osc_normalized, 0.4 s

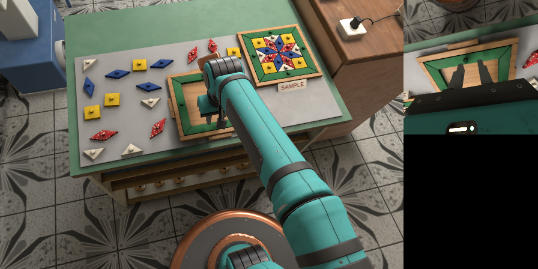R 515 27 67, 0 0 -100, -3 100 0, 31. Base. Camera 147 191 815, 39 -14 -91, -22 -97 5

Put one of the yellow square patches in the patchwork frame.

[0.223, 0.661, 0.018, 0.001, 0.002, -0.014, 0.43, 0.000, 0.000, 0.000]
